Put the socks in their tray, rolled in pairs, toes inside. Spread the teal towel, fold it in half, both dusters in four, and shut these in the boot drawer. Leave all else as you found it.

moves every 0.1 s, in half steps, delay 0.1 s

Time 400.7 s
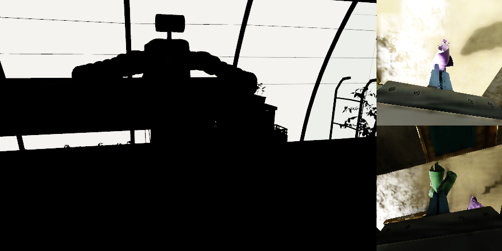C513 R478551574500600500598500522002e358517609 L539593519492599492599508511004e585526645

hold
hold
hold
L499494539500498500500
L498492573502498500500
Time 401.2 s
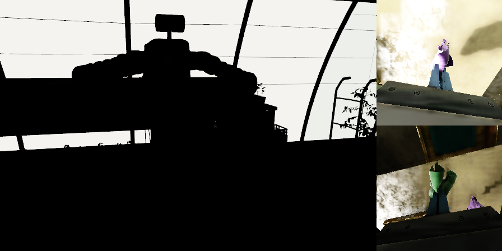C513 R478552574500600500598500522002e358517609 L539593520493599492599508512004e588526646

L498492588502498500500
L494492587504498501500
L493494585e538510529
L491496584504500499500e535508528
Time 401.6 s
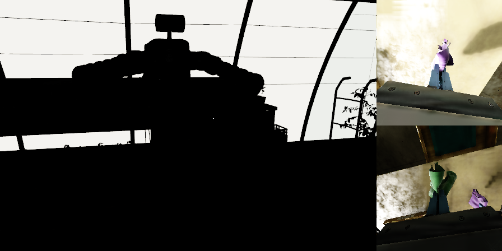C513 R478551575500600500598500522002e358517609 L538592535493600493599508513004e599528654

L490496582504498499500e531510528
L488496581e529512527
L487496583504498501500e527508525
L487498583504498499500
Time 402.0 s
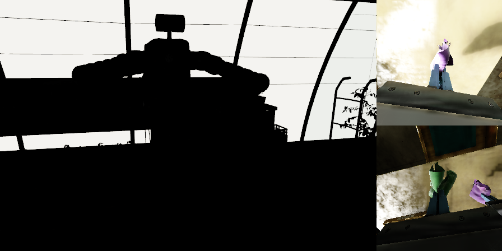C513 R478552574500600500598500522002e358517609 L536591554494600495599507514004e611529664

L486496581
L484496578
L485496576504498501500
L483498576
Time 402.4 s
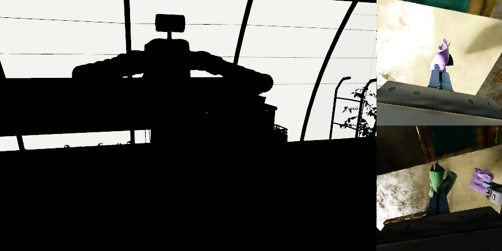C513 R478551574500600500598500522002e358517609 L533591571494600496599506515004e618530671

L483498574504498499500e514506518
L483498574e513502515
L481496574502498498500
L477498575
